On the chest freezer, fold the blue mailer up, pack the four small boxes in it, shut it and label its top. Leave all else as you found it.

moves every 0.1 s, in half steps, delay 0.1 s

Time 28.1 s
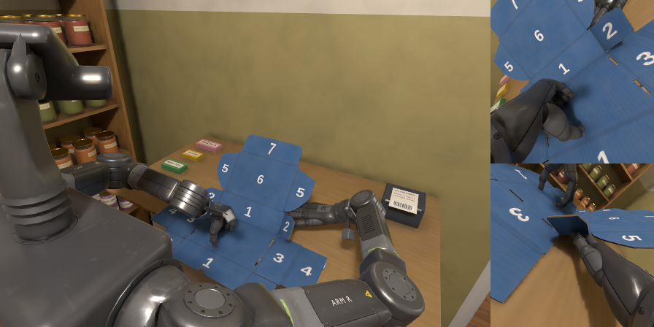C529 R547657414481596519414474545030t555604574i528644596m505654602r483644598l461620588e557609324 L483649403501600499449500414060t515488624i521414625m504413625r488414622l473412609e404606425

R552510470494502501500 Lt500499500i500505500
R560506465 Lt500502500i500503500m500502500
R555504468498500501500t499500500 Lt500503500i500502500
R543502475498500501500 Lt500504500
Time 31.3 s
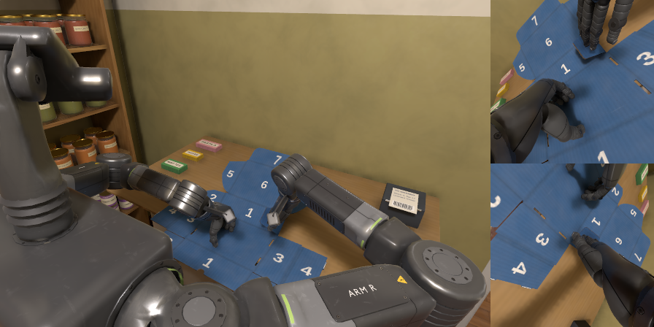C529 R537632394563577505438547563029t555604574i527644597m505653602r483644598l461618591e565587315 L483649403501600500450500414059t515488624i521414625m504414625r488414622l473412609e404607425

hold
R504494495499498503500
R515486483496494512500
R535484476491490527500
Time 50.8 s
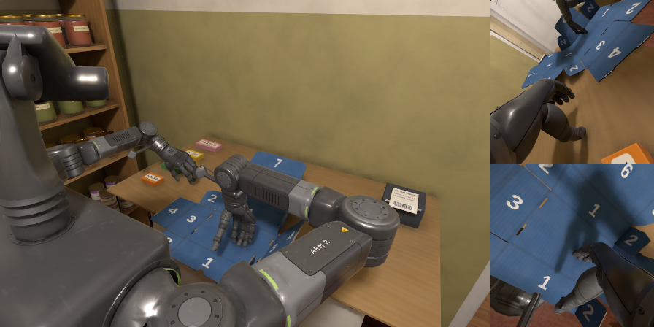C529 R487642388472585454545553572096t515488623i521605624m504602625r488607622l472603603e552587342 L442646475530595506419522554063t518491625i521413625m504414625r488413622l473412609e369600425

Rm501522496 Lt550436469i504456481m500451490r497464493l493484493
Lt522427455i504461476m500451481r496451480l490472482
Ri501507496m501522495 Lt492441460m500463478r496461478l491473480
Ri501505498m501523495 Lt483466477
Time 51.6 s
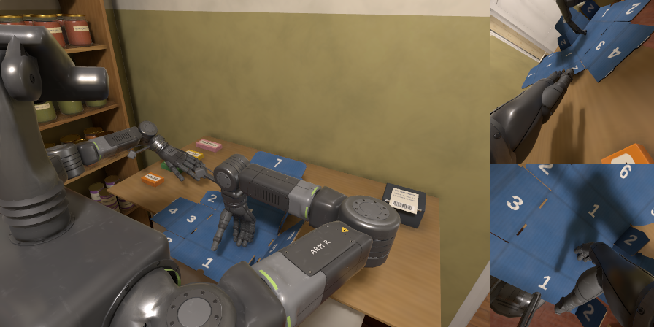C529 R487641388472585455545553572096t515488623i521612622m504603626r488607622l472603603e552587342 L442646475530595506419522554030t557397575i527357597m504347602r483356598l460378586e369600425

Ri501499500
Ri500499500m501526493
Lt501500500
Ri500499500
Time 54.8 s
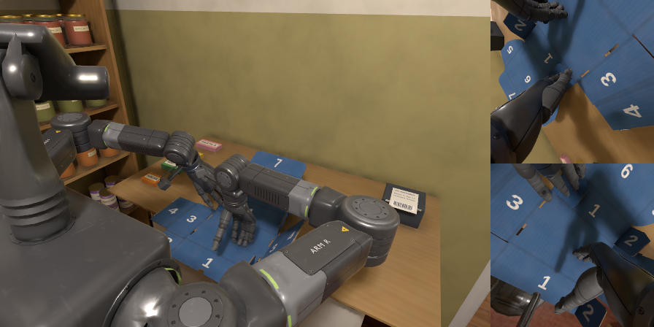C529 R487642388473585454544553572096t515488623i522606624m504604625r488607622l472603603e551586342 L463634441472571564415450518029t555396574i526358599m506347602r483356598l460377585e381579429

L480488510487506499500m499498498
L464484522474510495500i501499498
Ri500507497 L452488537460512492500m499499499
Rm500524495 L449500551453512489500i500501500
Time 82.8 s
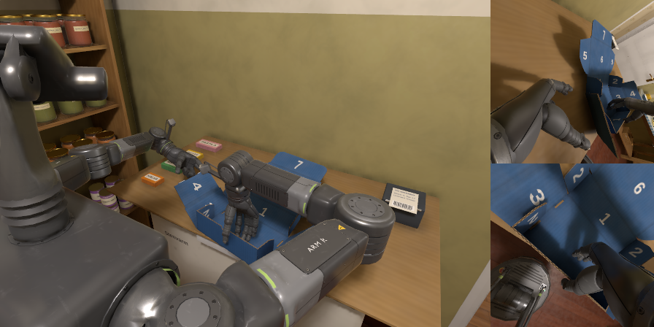C529 R490642393474585455545552573058t519530626i521603625m502603626r488607622l472603603e551586343 L454633465537521410423453457096t515512623i524394624m507393625r491460566l479461560e388601428

L553512514468464517500
L556514510470468516500
L564518500479478511500
L568524488487488506500
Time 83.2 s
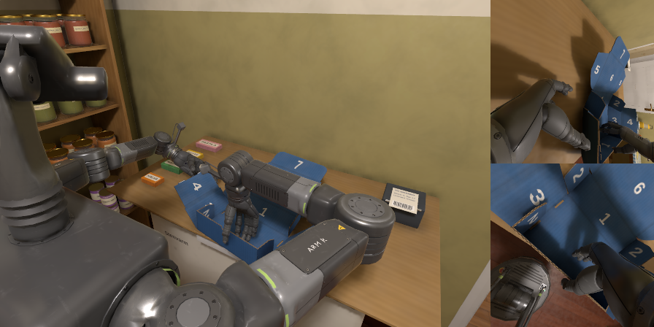C529 R490642393474585455545552573058t519530626i521603625m502603626r488607622l472603603e551587343 L464635467556508418440436453096t515512623i524394624m507393625r491460566l479461560e386604427

L566518473495498503500
L559510466498504501500
L557502462497506499500
L557502462497506499500
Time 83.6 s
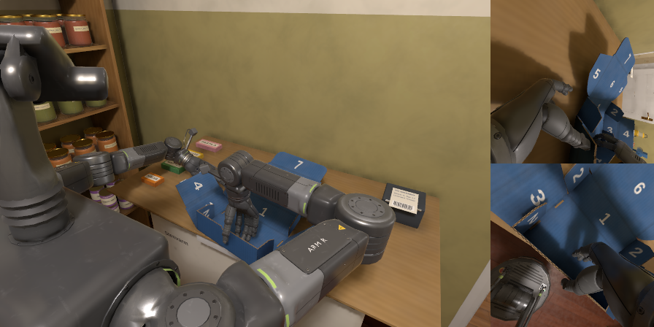C529 R490642393474585455545552573058t519530626i521603625m502603626r488607622l472603603e551587343 L476638462559505419443432454096t515512623i524394624m507393625r491460566l479461560e390606426

L556502461497506499500
L556502461497508499500e522500498
L552502463499508498500
L548498463502508496500
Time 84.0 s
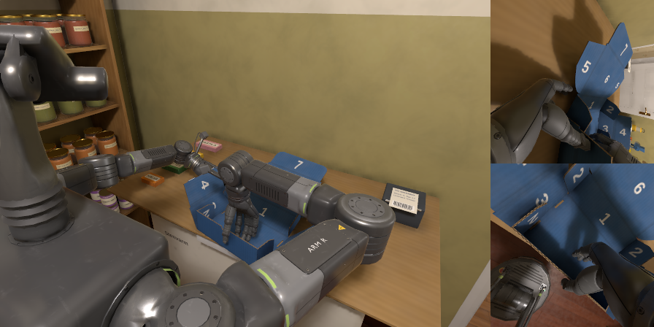C529 R490642393474585455545552573058t519530626i521603625m502603626r488607622l472603603e551587343 L486638454555503417441431458096t515512623i524394624m507393625r491460566l479461560e394608426

L525492468510506489500
L501482471517506482500i500501500
L487478475524506478500
L484478475524506478500
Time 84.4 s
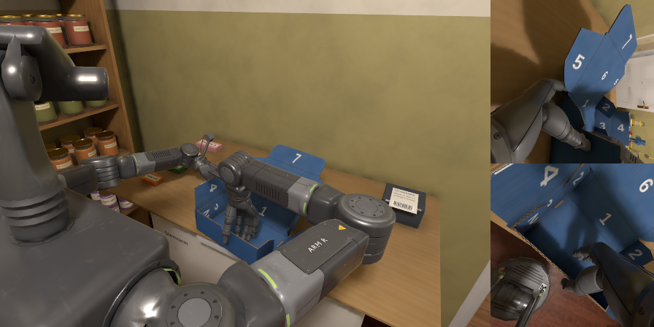C529 R490642393474585455545552573058t519530626i521603625m502603626r488607622l472603603e551587344 L491636447551504414434438458096t515512623i524394624m507393625r491460566l479461560e392609426

L484484475522506482500
L482488471519506488500t499499500i501501501
L481494469516506492500i501502501e453496496
L481498469516504495500
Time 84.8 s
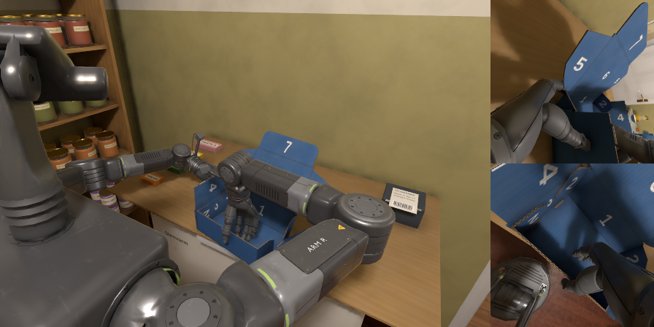C529 R490642393474585455545552573058t519530626i521603625m502603626r488607622l472603603e551587343 L486633442549511414426453452096t515512623i523393624m507393625r490460566l479461560e383611425

L486502471519496500500
L492506472523488502500
L499512472528478504500t501500499
L505518474531474500500t501500499i500503500m499502500
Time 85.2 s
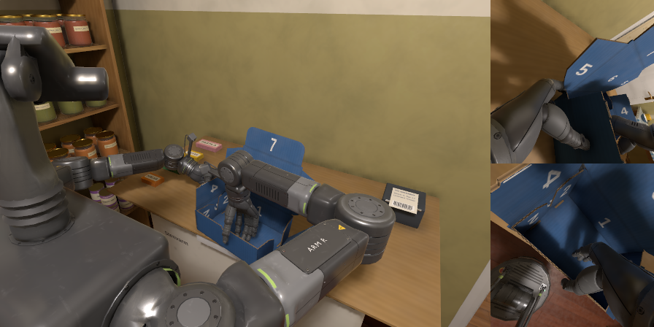C529 R490642393474585455545552573058t519530626i521603625m502603626r488607622l472603603e551587343 L483633436551521417426462444096t514512623i524394624m507392625r491460566l479461560e373609424

L507524477536480489500i499503501
L507528481536492482500t496498500i499504501
L505526490527498486500t493495501i499507502
Lt490496501
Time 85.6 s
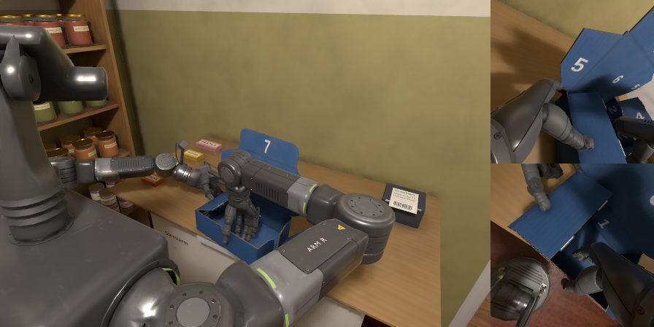C529 R490642393474585455545552573058t519530626i521603625m502603626r488607622l472603603e551587343 L483635433563534430433480429096t523512622i524394624m506394625r491460566l479461560e364609422

L506516494t488496501i500507502
Lt486496501i500507502
Lt485496501i500507502
Lt483496500i500507502
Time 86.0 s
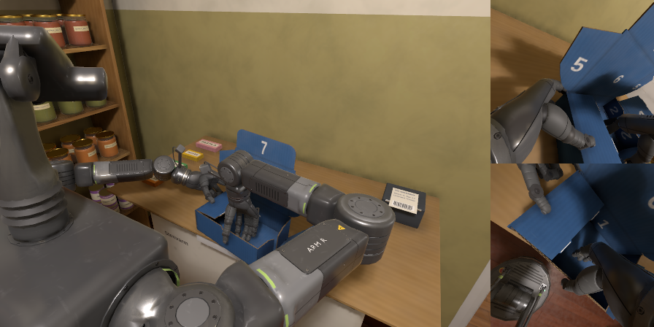C529 R490642393474585455545552573058t519530626i521603625m502603626r488607622l472603603e551587343 L483636433564535432432485428096t526511622i523399625m506394625r490460566l479461560e364610421

Lt482496500i500507502
Lt480495500
Lt480495500i501506501
Lt478495499i501504500
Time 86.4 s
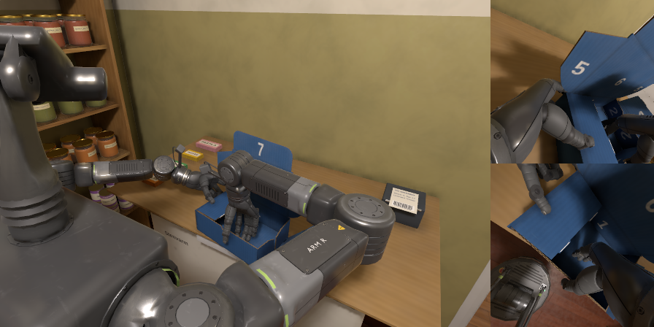C529 R490642393474585455545552573058t519530626i521603625m502603626r488607622l472603603e551587343 L483636433565535432432485428096t524511622i523403627m506394625r491460566l479461560e364610421

Lt477495499i501503501
Lt476494498
L507520496508500497500t476494498
L508524495513500494500i501503500
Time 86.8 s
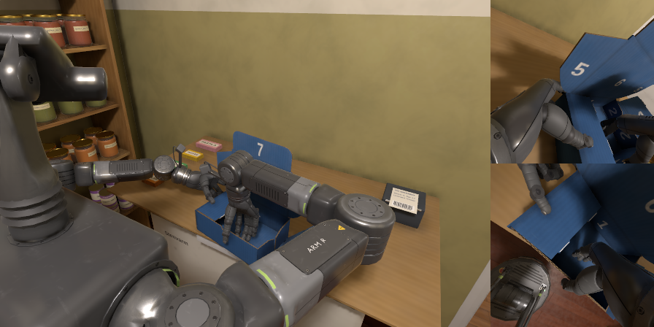C529 R490642393474585455545552573058t519530626i521603625m502603626r488607622l472603603e551587343 L483635433564535432432484428096t522511623i523403627m506394625r491460566l479461560e364610421

L508526495515500493500t479495499i501502500
Li501500499
L508524495t478493500i501499500
Li500499500
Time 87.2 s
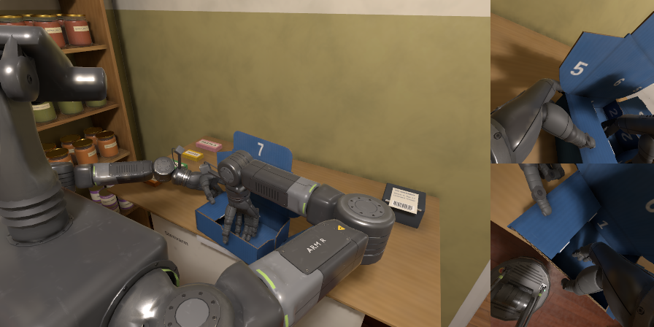C529 R490642393474585455545552573058t519530626i521603625m502603626r488607622l472603603e551587343 L484636433566535434432489427096t525513622i524404626m506394625r491460566l479461560e364611420

Lt478493499
Lt479493499i500501500
R508522497t499509498m501509499
R504516500492500505500t500502500m500502500l500501500 Lt480494500
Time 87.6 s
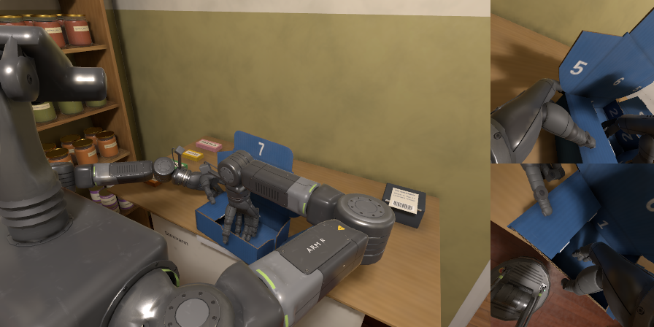C529 R490642393474585455545552573058t519530626i521603625m502603626r488607622l472603603e551587343 L484636433566535434432489427096t526513622i523402626m506394625r491460566l479461560e364611420

R503502501497500502500t500499500i500501500m500501500 Lt480494500
R502480499498500501500t500499500i500502500l500501499 Lt482494500i500502500
R502452496498500501500t500500499i500502499l500502499 Lt483493501i500502501
R506422494t500498499l500501499 Lt484492501i499502501
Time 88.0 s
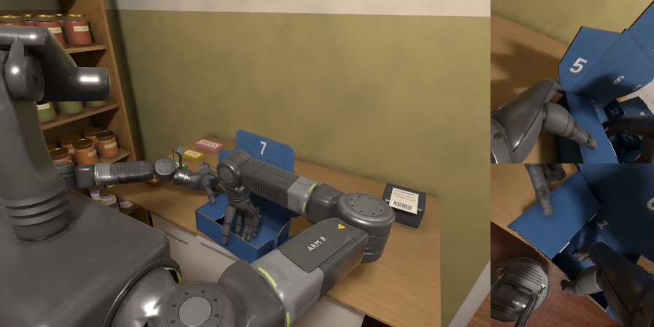C529 R490641393475586455545552573061t520528626i521603625m502604626r488607622l472604603e551586344 L484636433566535433432489427096t527515622i524403626m506394625r491460566l479461560e364611420

R510408489t498489500m500501500 Lt484492502
R517408485504496502500t497478500i500501500m501502500e512450481 Lt486492501i499503500
R526416481509490504500t497472499l500498501 Lt487492501
R542432474518480503500t497474499 Lt487493501i500502500
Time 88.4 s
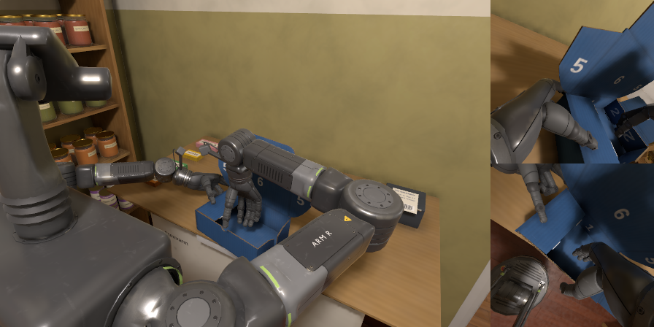C529 R492625392475586455545551573072t518518626i521605624m503605626r488607622l472604602e552578342 L484637434566536434432490427096t529515622i523403627m506394625r491460566l479461560e363611420

R560448467526470505500
R574462461535460507500 L502514492504498500500t485493502
R586472456540454508500
R589476454545450507500
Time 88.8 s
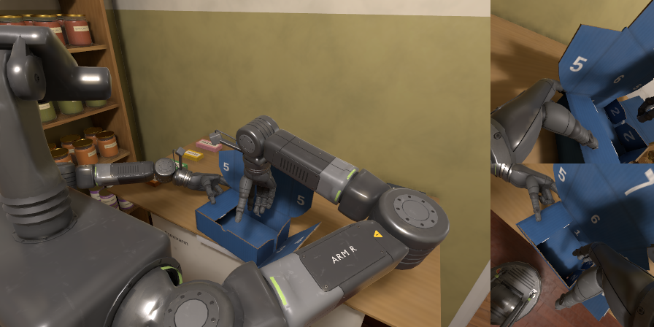C529 R502614387479592466528539588096t515493625i521606624m503606626r488607622l472602603e561576327 L484637433566536434432490427096t530515621i523404626m506394625r491460566l479461560e363611420

R591476453545450507500 Li500502501
R591476453545450507500
R591480453545450507500 Lt486493501i500503501
R590486451545448507500
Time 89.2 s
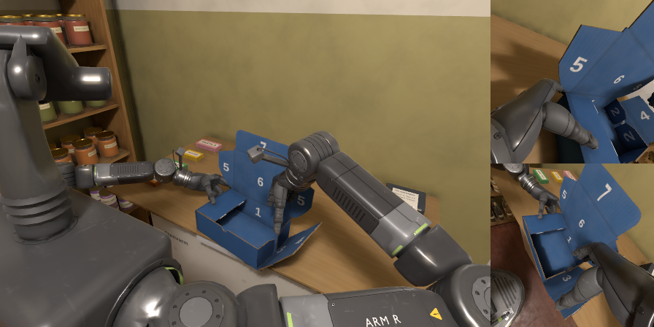C529 R519610379482598488495511599096t515492624i521605624m503606626r488607622l472602603e568582296 L485637433566536434432490427096t529515621i523403626m506394625r491460566l479461560e363611420

R589496449545450507500i500499500l500499501
R586510446545452507500i500498501m501499500l500498502
R582524442544452506500i500497501m501497500r500499500l500497502 Lt485493502
R580536439542452507500i500497501m500496500r500497500l500499501 Li500502500
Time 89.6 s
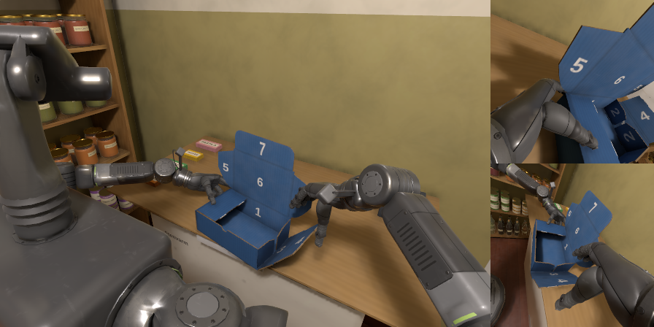C529 R536609370477597511463481591096t515493624i521604625m504606626r488607622l472602604e565585269 L485637433566536434433490427096t529515621i523404627m506394625r491460566l479461560e363611420

R575544439542454507500m500496500r500496500 Li500501500
R566552447538460504500r500496500 Li500499500
R552562455531466504500
R531576474518478503500 Lt486493501
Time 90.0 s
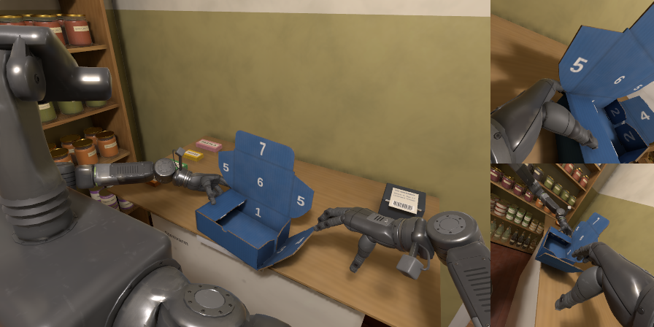C529 R551617359467590529440456567094t515493624i521601626m504602626r488603622l472601604e561584258 L485637433566536434432490427096t529515621i523403626m506394625r491460566l479461560e363611420

R513586490
R502574499502496499500
R500556500 Li501501500
R498530501 Lt485493502
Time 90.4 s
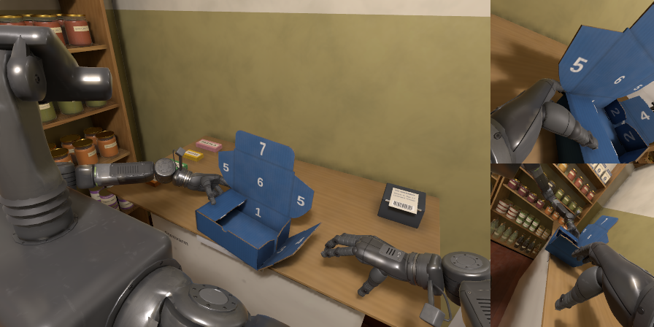C529 R555632356462587533435450557094t515493624i521601626m504601626r488602622l472601604e562587260 L485637433566536434432490427096t529515621i523402626m506394625r491460566l479461560e363611420

Li501500500
L501514497i500501500
Li500502501
Li500501500
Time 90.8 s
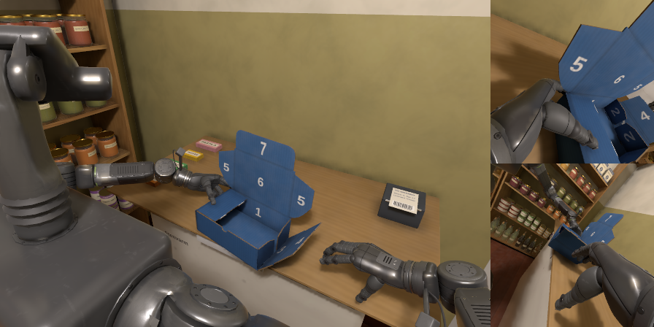C529 R555636356463587533434450557094t515493624i521601626m504601626r488602622l472601604e562588261 L485637433566536434432490427096t530515621i524401626m506394625r491460566l479461560e363611420

hold
hold
Lt485493502
Ri501501500r500498500
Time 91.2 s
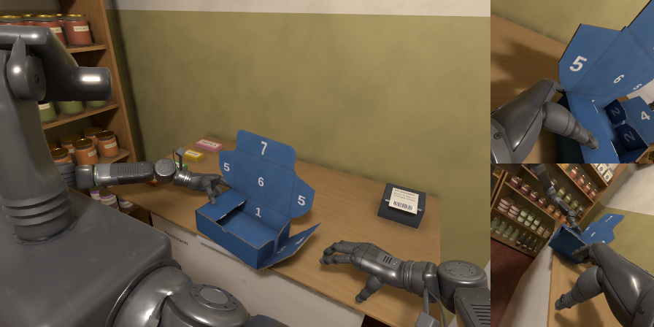C529 R555636356463587533434450557094t515493624i521601626m504601626r488602622l472601604e562588261 L485637433566536434432490427096t530515621i523402626m506394625r491460566l479461560e363611420

Rt500498499i501502499m501501499r500481499l501492503
Rt500496499i502503499m501503500r501451484l504465504 Li499502500
Rt500496499i502503499m502505500r502444459l507442484 Lt486493501
Rt500497499r502461447l506448457 Li499502501
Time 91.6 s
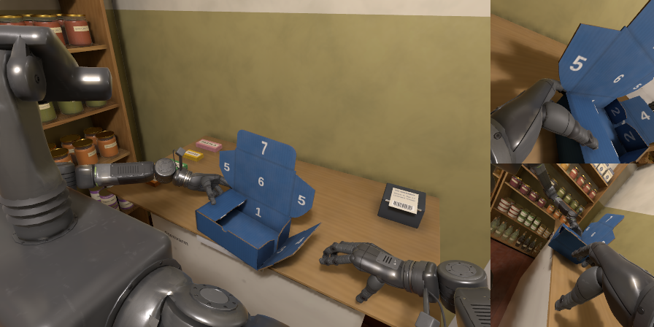C529 R555636356463587533434450557095t515491624i522601626m505602625r488579620l473589608e562588261 L485637433566536434432490427096t530515621i523402626m506394625r491460566l479461560e363611420

Rl503474453 Li500502501
Rl501496473 Lt485493502i500504501
Rr500500496l499503492
Rl500501497
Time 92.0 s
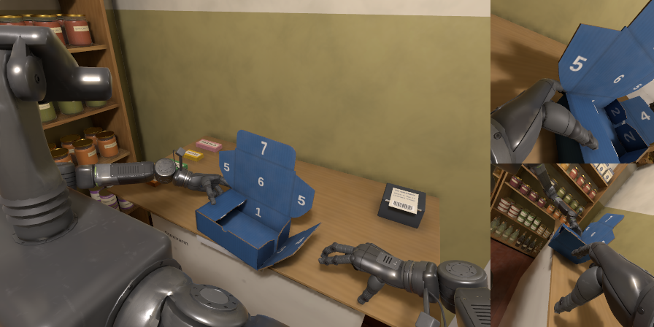C529 R555636356463587533434450557096t515488623i523604625m506606626r490540568l478538563e562588261 L485637433566536434432490427096t530515621i522403626m506394625r490460566l479461560e363611420

Rr500500499 L500514496i501502501
Li501502501
hold
hold
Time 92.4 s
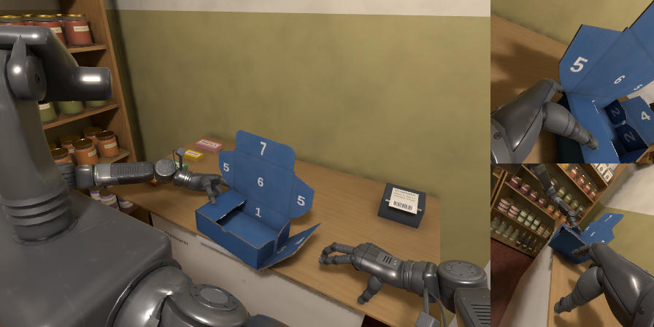C529 R555636356463587533434450557096t515488623i523604625m506606626r490540566l478539560e562588261 L485637433566536434432490427096t530516621i523403627m506394625r491460566l479461560e363611420

Lt485492502i500502500
Li500501500
R497500502t500508502i500497501m500497500 Li500501500
R486502511t500514502i500492501m500491500 Li500499500
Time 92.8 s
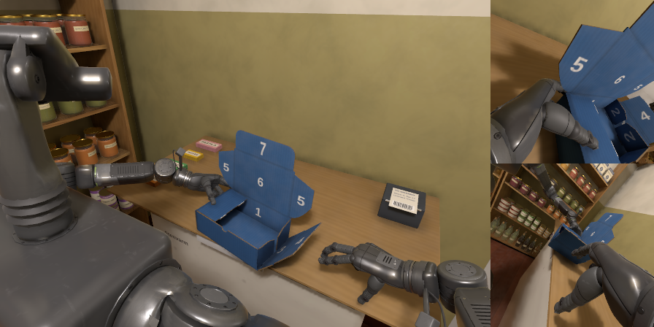C529 R555636356463587533434450557096t515488623i523604625m506606625r490540566l478539560e562588261 L485637433566536434432490427096t530515621i523404627m506394625r491460566l479461560e363611420

R473506521t500516501i500489500m500488500
R466506528t500512500i500491499m500489500e507500515
R464506529t500509500i501492499m500488500e506504517 Li500502500
R467504530i501491500m500488500 Li500502500
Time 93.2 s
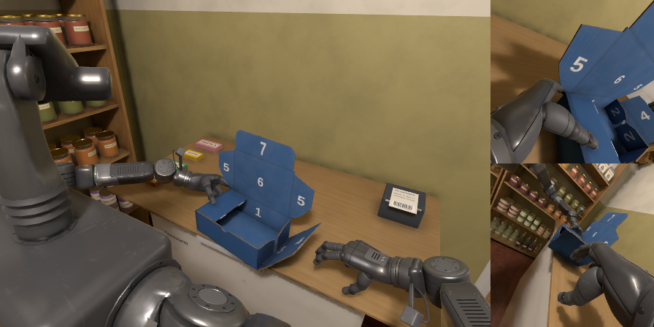C529 R550637360463587532434451557072t515505625i523591625m506593625r490540566l478539560e562589263 L485637433566536434432490427096t530515621i523402626m506394625r491460566l479461560e363611420

R466508528t500504500i500495500m500495500
R467506530t499500500i500499500
R464500529t500507499i499498500m500498499r500500499l501500499
R464492529t500501500i500498500m500497500r500501500l501500500
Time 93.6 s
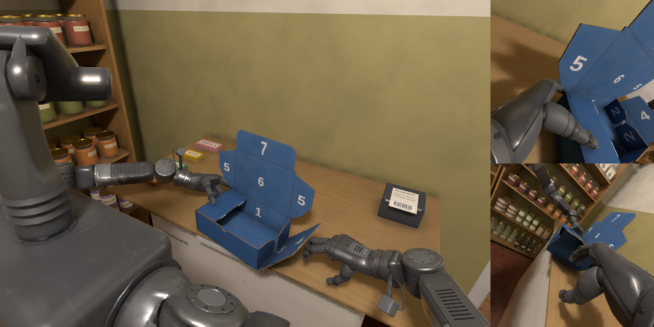C529 R544638365463587532434451557061t515510625i524585625m506586625r490540566l478539560e564590266 L485637433566536434432490427096t530515621i523403626m506394625r491460566l479461560e363612420

R464482529t500505500i500496500m500496500r500500499l501500499
R465476531t500498500i500499500m500499500r500500501l501500500 Li500502501
R464474529l500499500
R462474531l500500501 Li500503501
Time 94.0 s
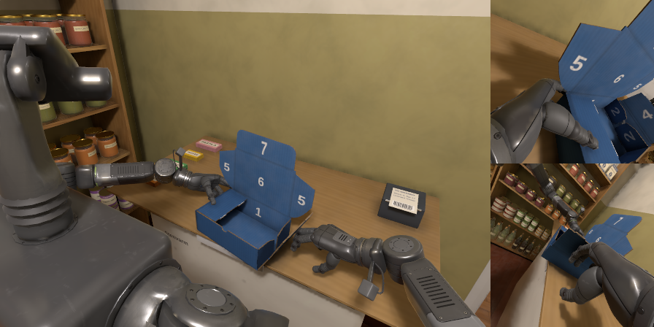C529 R537635372463587532434451557055t515513625i524583625m506582625r490540566l479539559e564592269 L485637433566536434432490427096t530515621i523402626m506394625r491460566l479461560e363612420

R464474529 Li500504501
R464474529 Li500503500
R462476531l500500499
R462476531498500497500m500501500 Li500502500
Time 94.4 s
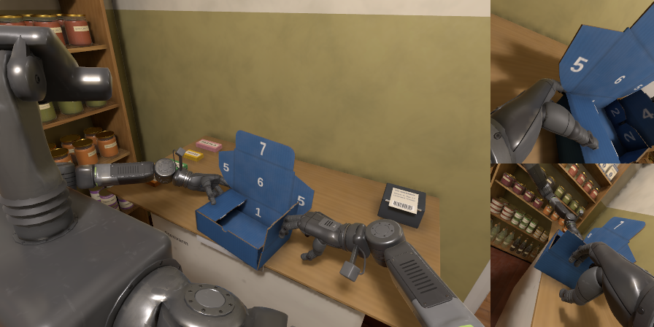C529 R530631378463587532434451557056t515511624i523583625m506582625r490540566l479539560e566593274 L485637433566536434432490427096t530515621i523405627m506394625r491460566l479461560e363612420

R461478532492498491500e508492540 Li500502501
R458480535483498480500e511480559
R457486536476500473500m500502501 Li500503501
R456500535474500469500 Li500502500
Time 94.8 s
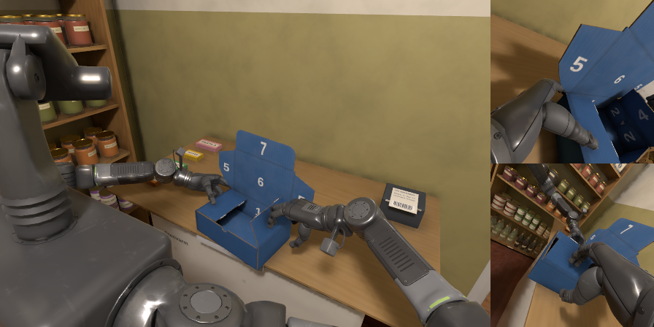C529 R523627384470592525430461560055t515511624i523580625m506581625r490540566l479539559e567592282 L485637433566536434432490427096t530516621i523403627m506394625r491460566l479461560e363611420

R459514533474500469500i501504500m501503501 Li500501500
R461528529474500469500i501505500
R470538524475500471500i501504500 Li500502501
R479546515480500475500i500501500m500504501 Li500502501
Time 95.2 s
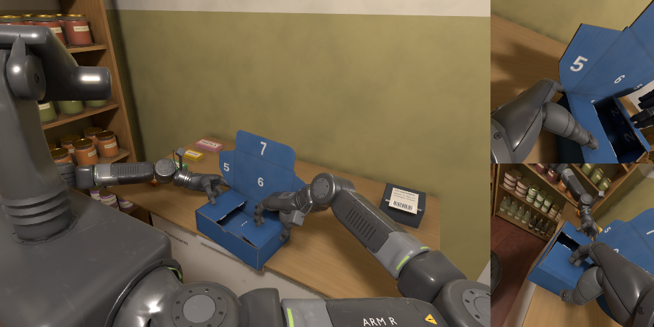C529 R517629389487599511425483564056t515511624i524583625m507582625r490540566l479539559e568587298 L485637433566536434432490427096t529515621i523403626m506394625r491460566l479461560e363611420

R491546508486500481500 Li500501500
R497532502i500499500 Li500499499
hold
Ri500499500 Li500500501
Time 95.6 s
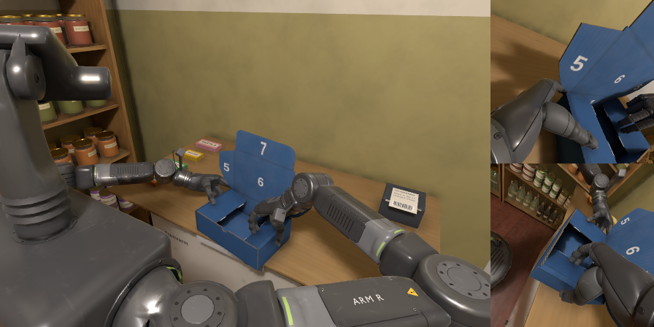C529 R514637391500600500424500565058t515511624i524584625m507585626r490540566l479539559e567587307 L485637433566536434432490427096t529515621i523402626m506394625r491460566l479461560e363611420

Rm500499500 Li500502501
Li500504501
Li500502500
Rt500501500m500500499 Li500500499
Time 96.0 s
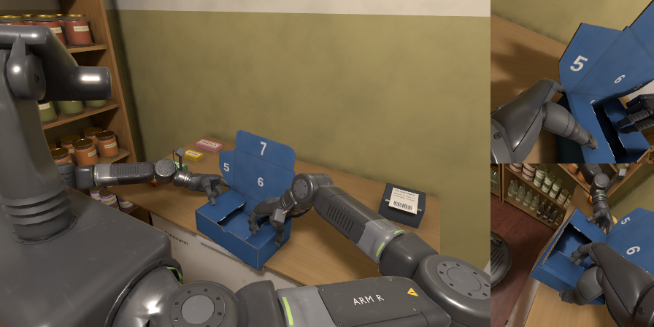C529 R514637391500600500424500565058t515511624i524583625m507585626r490540566l479539559e567587307 L485637433566536434432490427096t529515621i523403626m506394625r491460566l479461560e363611420

R497504499504494491500t500505500i500495500 Li500501500
R488510503512482478500i500499500 Li500502501
R485512502519480467500t500505500e499488513 Li500504501
R489514497524490464500t499500500i500499500e499486506 Li500504501
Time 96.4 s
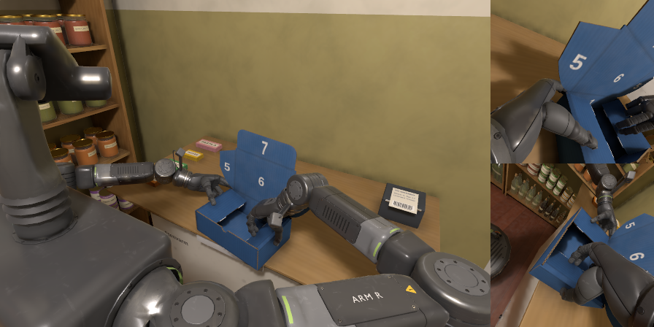C529 R513639392509599506420504560055t515513624i524581625m507585625r490540566l479539559e567587308 L485637433566536434432490427096t529515621i523401626m506394625r491460566l479461560e363611420

R496512493524498464500t500509499i500495500m500496500r500500498
R499514491523502465500t500510499r500500497l500500498 Li500503501
R501510494514504470500t501510499
R501510494507506477500t501510499i499495500m500497500r500501498l501501498
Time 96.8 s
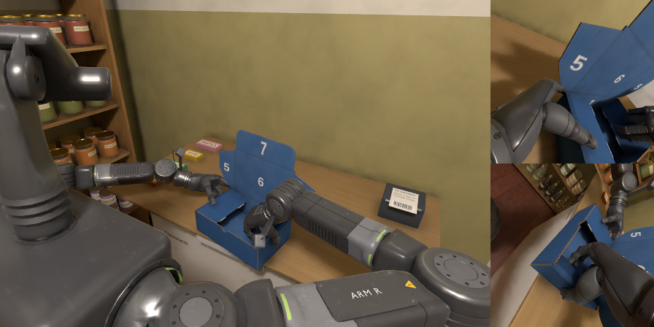C529 R514641391532592520421515560050t514515624i524579625m507582625r490540564l478539558e567585308 L485637433566536434432490427096t529515621i523403626m506394625r491460566l479461560e363612420

R502510496498506482500t502510499i499494500m500496500r500501498l501501498 Li501502500
R504512495494506487500t502511499i499493500m500496500r500501498 Li501501500
R505510497494506490500t502512498i499493499m500495499 Li501499500
R507508496496504493500t502513498i499492499m500495499r500500498l500500499
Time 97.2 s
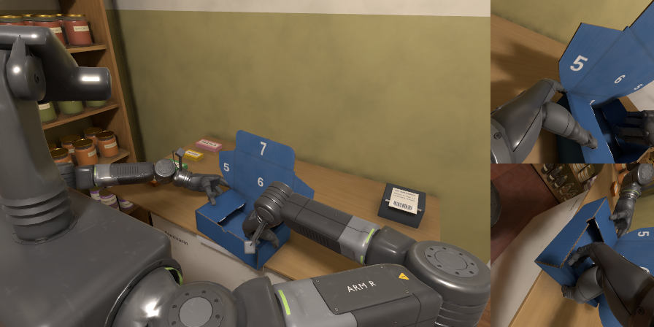C529 R515643390543588518426524563040t515521624i523575625m507578625r490541562l479540556e566585312 L485637433566536434433490427096t529514621i523404626m506394625r491460566l479461560e363612420

R507506496t502513498i500492499m500494499
R506504494499502498500t502513498i500492499l500500499
R506502494t502513497i500491498m500495499
R506500494t501514497i499491498m499495499r500501499l500500499
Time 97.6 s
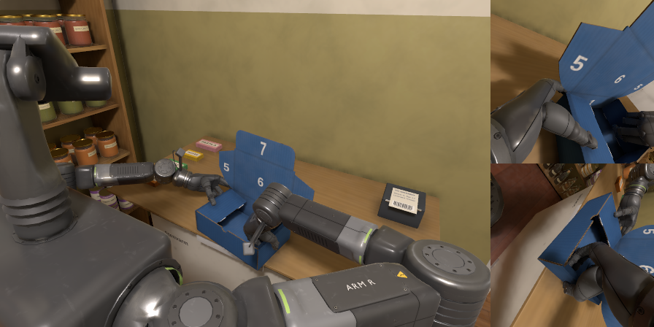C529 R516644389546587516428527563028t515528623i524570625m507572624r490541561l479540555e566585312 L485637433566536434433490427096t528515621i524401626m506394625r491460566l479461560e363612420

R504500495t502514497i499490498m499495499 Li500501500
Rt502513496i499491498m500495499r500501499
Rt502514496i499491498m500495499l500501499
Rt502515495i499492498m500495499r500500499
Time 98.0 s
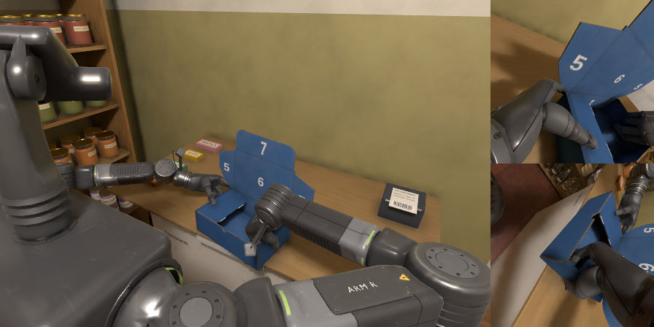C529 R517644388546587516428527564016t515533622i523564624m506565623r490542560l478540554e566585311 L485637433566536434433490427096t528515621i523402626m506394625r491460566l479461560e363612420

Rt502516495i499492498m500496499 Li500501500
Rt503518494i499492498m500496499r500500499
Rt503519493i499492498m500496499l501500499
Rt503521492i499492498m500496499r499501499 Li500502501
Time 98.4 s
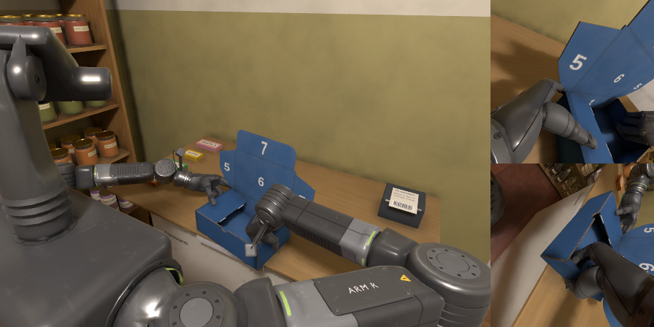C529 R517644388546587515428527564009t515535622i522559623m506560621r490542559l478541553e566585311 L485637433566536434432490427096t528515622i523402626m506394625r491460566l479461560e363612420

Rt503522492i499492498m500496500
Rt503523491m500497499r500501499 Li500503501
Rt503525490i499491497m500496499r500500499l500500499 Li500504501
Rt504527489i499489496m500495498
Rt504528488r500500499l500501499
R495500503499498503500t503525490r500501499
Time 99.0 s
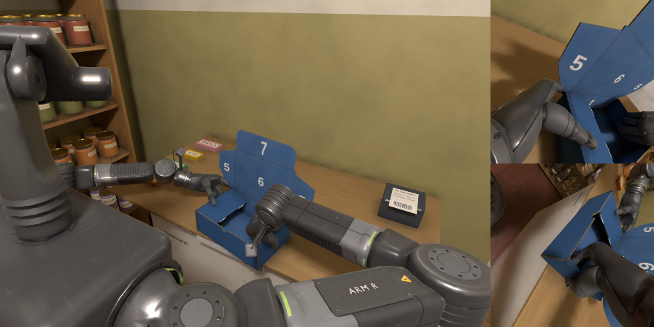C529 R517644388546587515428527564005t515537623i523557624m506556621r490542557l478541552e566585311 L485637433566536434433490427096t528515621i523402626m506394625r491460566l479461560e363612420

R498500504495496515500t503521492i499493498m500498500
R499498503489496528500t502518494i499494498m500499500r500501499
R502498503486496535500t502516495i500496499m500501501
R502498503486496535500t501513495
